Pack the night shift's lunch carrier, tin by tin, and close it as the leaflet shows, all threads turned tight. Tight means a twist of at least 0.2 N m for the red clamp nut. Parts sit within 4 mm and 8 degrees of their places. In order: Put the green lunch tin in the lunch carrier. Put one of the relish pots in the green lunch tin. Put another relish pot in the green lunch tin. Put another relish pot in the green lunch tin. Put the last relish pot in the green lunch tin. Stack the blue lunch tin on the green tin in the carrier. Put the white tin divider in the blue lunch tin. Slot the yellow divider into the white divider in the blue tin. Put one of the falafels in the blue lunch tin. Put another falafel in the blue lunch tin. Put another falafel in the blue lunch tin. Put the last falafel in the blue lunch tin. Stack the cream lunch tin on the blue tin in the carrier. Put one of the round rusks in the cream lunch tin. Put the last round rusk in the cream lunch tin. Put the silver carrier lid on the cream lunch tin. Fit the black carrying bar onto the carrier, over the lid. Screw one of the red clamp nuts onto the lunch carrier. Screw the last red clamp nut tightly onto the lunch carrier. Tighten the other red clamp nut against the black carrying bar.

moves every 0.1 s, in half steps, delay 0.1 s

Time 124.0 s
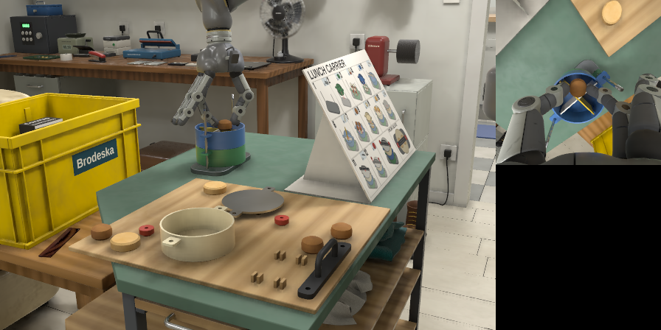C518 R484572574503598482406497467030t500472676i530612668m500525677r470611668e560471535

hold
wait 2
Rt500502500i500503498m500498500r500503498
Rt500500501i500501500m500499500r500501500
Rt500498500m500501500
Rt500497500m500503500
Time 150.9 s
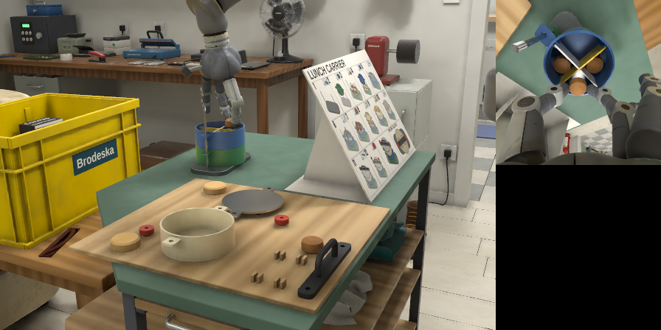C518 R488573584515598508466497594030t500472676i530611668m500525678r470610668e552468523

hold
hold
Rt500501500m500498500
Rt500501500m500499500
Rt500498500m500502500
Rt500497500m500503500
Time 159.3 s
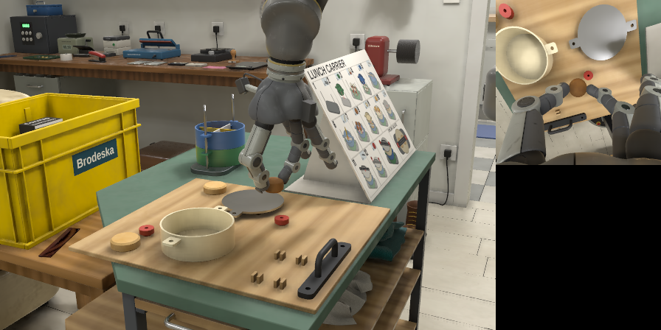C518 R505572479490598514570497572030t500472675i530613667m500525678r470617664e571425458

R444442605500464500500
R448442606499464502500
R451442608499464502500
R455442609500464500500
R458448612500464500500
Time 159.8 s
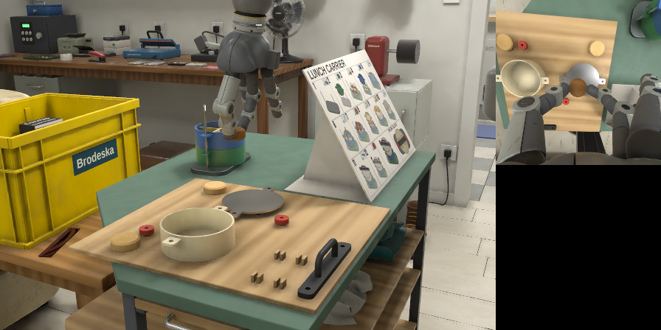C518 R490555508485598509541498591030t500472675i530613667m500525678r470617664e571423479

R460454613500464500500
R464466615500464500500
R468480616501464503500
R471490617501464503500
R475496619500464500500
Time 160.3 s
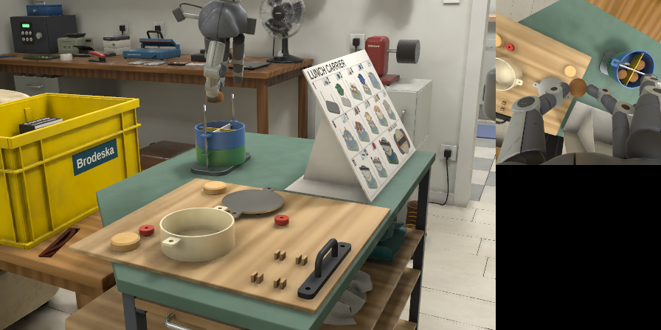C518 R480546540483598504507497600030t500472675i530613667m500525678r470617664e568430500

R477500619500464500500
R480504618501464503500
R486512608501468503500
R491526593499472502500
R495550566500480500500
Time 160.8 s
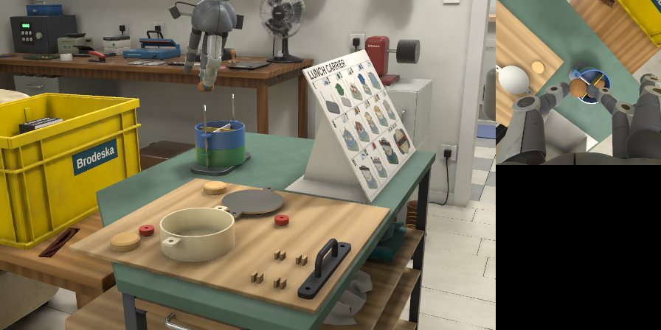C518 R475547571483598498475498597030t500472675i530613667m500525678r470617664e562448521

R496568539502488501500
R497570518e492538527
R498562506
R500542500
R501520498
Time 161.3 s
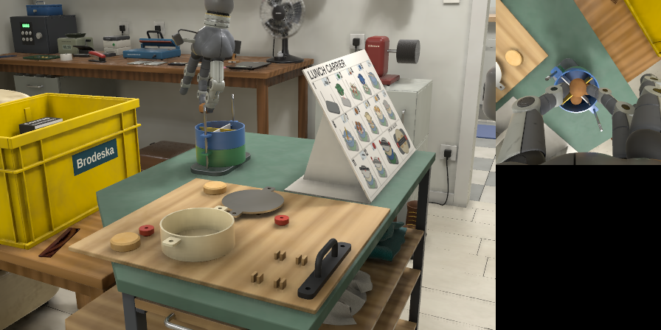C518 R474565579483599497467498594030t500472675i530613667m500525678r470617664e560459528

R501506498
hold
hold
hold
hold
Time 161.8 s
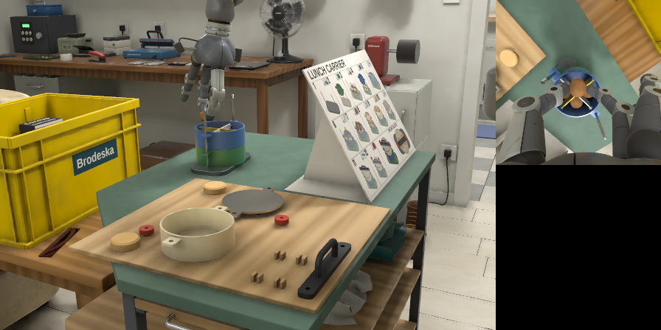C518 R474566579483598497467497594030t500472675i530613667m500525678r470617664e560459528

R501508498500498500500
R501518498
R500526500
R500528500
R500522500
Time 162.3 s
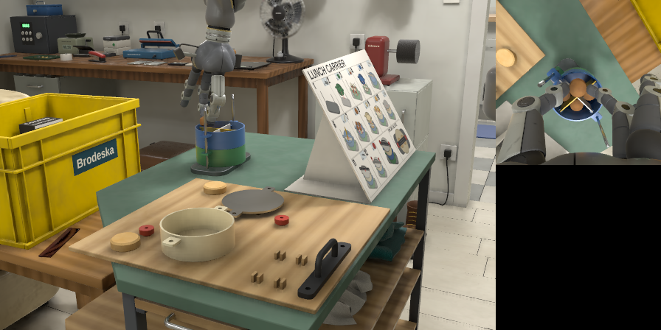C518 R474571579483598497466497594030t500472675i530613667m500525678r470617664e559462529

R500514500
hold
hold
hold
Rt500501500m500498500
Rt500501500m500499500
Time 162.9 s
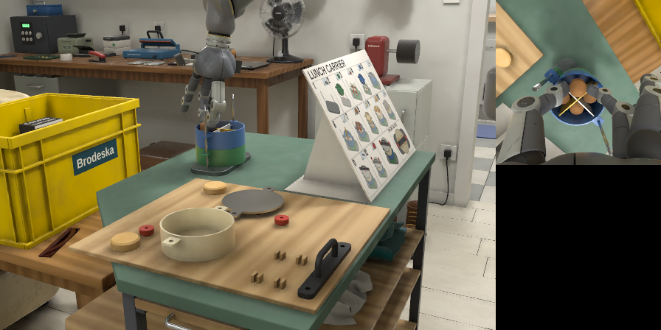C518 R474573579483598497466497594030t500472675i530613667m500525678r470617664e559462529

Rt500498500m500501500
Rt500497500m500503500
Rt500495500m500504500
Ri500501499m500505500r500501499
Ri500506495m500504500r500504496
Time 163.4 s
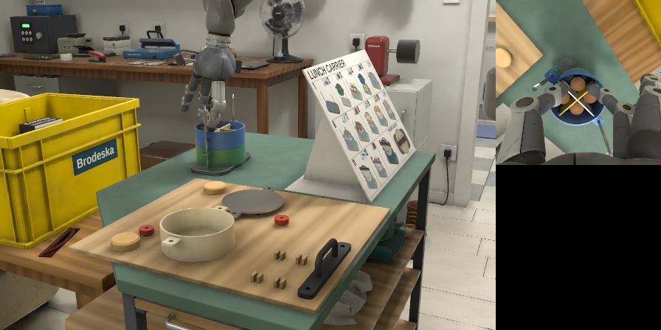C518 R474573579483598497466497594038t500468676i530613667m500529678r470617664e559462529

Rt500498500i500509493r500506495
Ri500509493r500508493
Ri500506495m500501500r500509492
Ri500503497r500505496
Rr500504496
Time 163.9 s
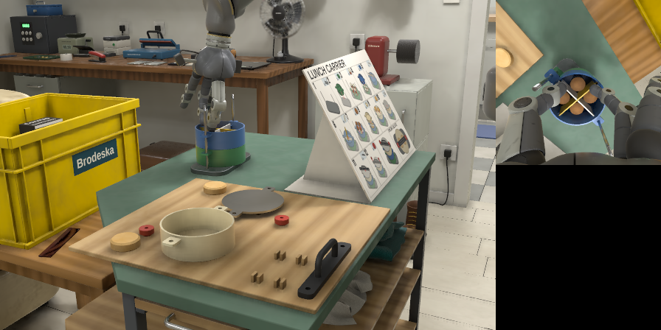C518 R474573579483598497466497594042t500466676i530622659m500532678r470622659e559462529

Ri500503497
Ri500505496
Rr500501499
R500498500i500503497
R500492500
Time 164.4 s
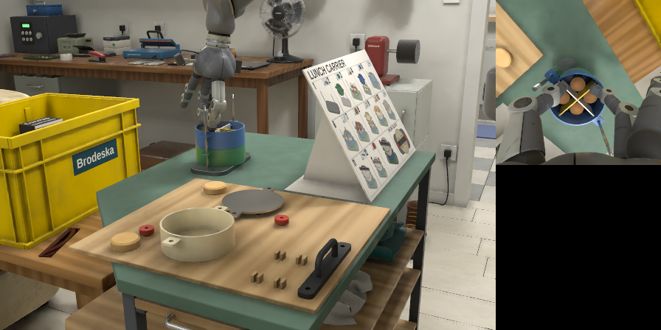C518 R474573579483598497466497594043t500466676i530625657m500532678r470625657e559462529

R500474500
R500450500
R501428496t500492500m500508500
R503414491498498499500t500483500m500517500
R507416475499494497500t500476500m500524500
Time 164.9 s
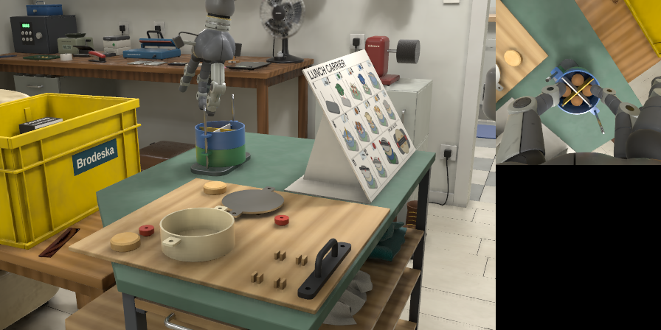C518 R474558578483598497466497594054t500460676i530625657m500538678r470625657e561455526

R514430452499492497500t500472500m500527500
R522452423501486496500t500473500m500528500
R527474399502482494500t500470499m500528499
R526490384500480494500t500469499m500522500
R522498378500478494500t500481501m500517500
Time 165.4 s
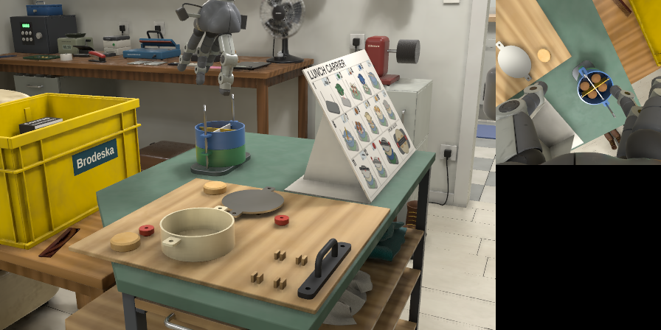C518 R480546555486599495453497588136t500420676i530625657m500580679r470625657e568437514

R519500379502478494500t500490501m500511500
R516500378502478494500t500497500
R510500376500478494500t500497499
R504500375500478494500
R501500377502478494500
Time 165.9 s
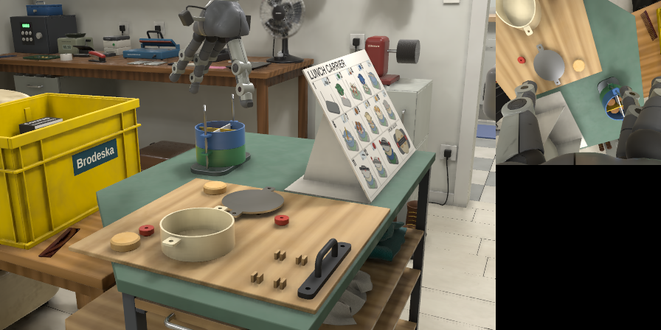C518 R484546521492600495435498576152t500409677i530625657m500591679r470625657e571427499

R497500375504478495500
R491510375504478495500
R486526377502478494500
R483546380502478494500
R480564386503480497500
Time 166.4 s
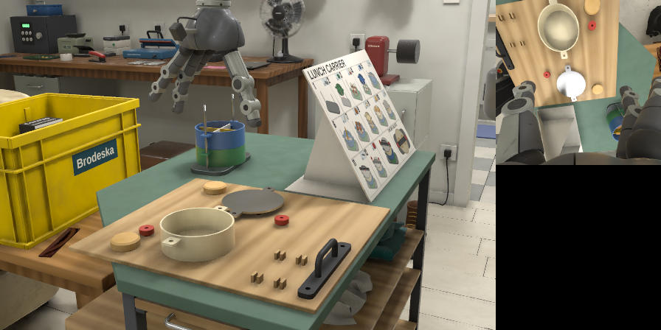C518 R481552487497600498421499561152t500408676i530625657m500591679r470625657e566428486

R478578392503482497500
R477586400503482497500
R479584418501484498500
R485576443500490500500e458550480
R490556469499496502500e471536491
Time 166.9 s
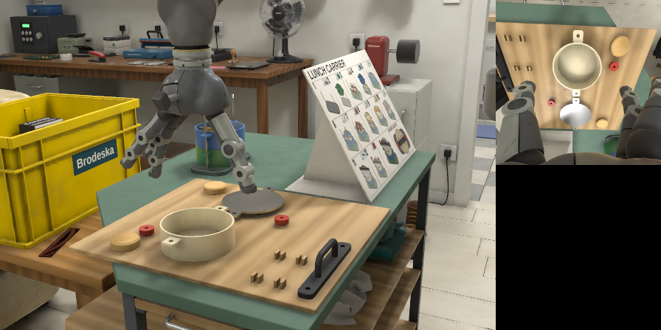C518 R476574463501600500413501549152t500408676i530625657m500591679r470625657e551442476

R496530488499498502500e486518497
R499512497
hold
hold
hold
hold
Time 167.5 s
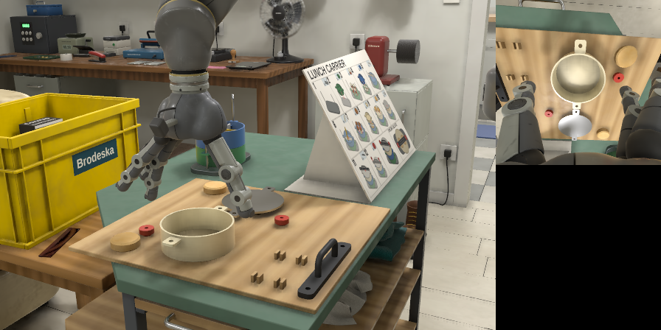C518 R475579461500600500412500548152t500408676i530625657m500591679r470625657e549445475

hold
Ri500498502r500498502
Ri500491508r500490508
Ri500479515r500478515
Ri500475517r500472518
Ri500479512r500475514
Ri500483508
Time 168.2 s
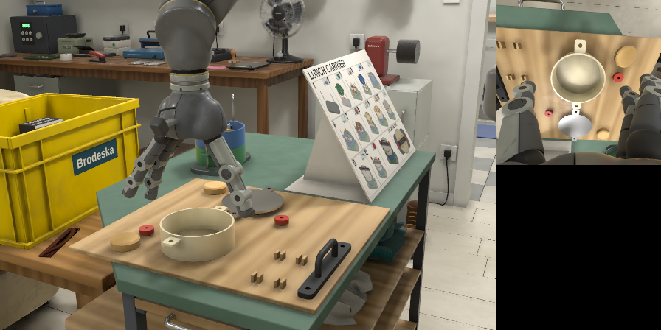C518 R475579461500600500412500548152t500407676i530604672m500591679r470602672e549445475

hold
hold
hold
R501514503t500508500i500491500m500492499r500491500
R501528503t500506502i500498501m500499500r500498501
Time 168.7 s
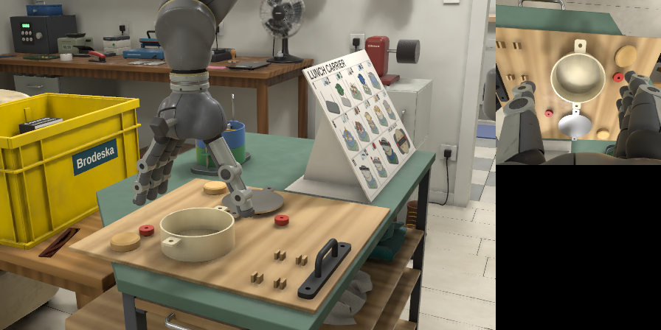C518 R475579461500600500412500548152t500407676i530591678m500590679r470591678e549446475

R499538502t500509503i500495502m500496501r500495502
R500540500t500502499i500496500m500497499r500496500
R500536500i500496499m500496499r500496499
R500528500t500500498m500498499r500498499
R500514500t500501498i500498499m500497499r500497499
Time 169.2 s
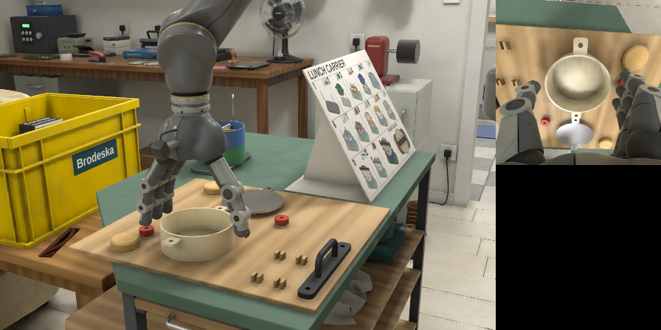C518 R475589461500600500412500548144t500416677i530582679m500583678r470582679e545451475

Rt500503499i500497500m500497500r500497500
Rt500507502i500495501m500495501r500496501
Rt500502500i500497500m500497500r500498500
Rt500509500i500489500m500489500r500490500
Rt500509499i500489499m500489499r500490499
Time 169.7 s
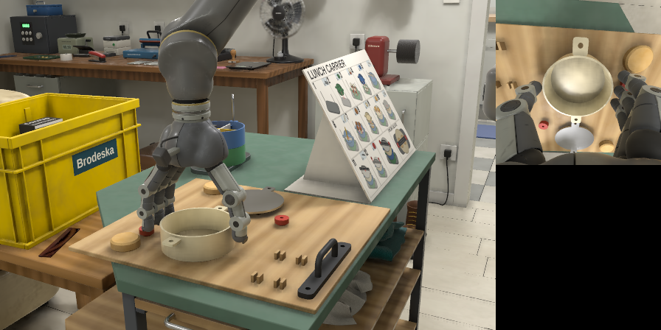C518 R475590461500600500412500548134t500420677i530578678m500577678r470578679e545452475

Rt500509500i500489500m500489500r500490500
Rt500507500i500488500m500495500r500489500
Rt500494500i500487500m500501500r500488500
Ri500489500r500489500
Rt500504501i500500501m500496501r500501500
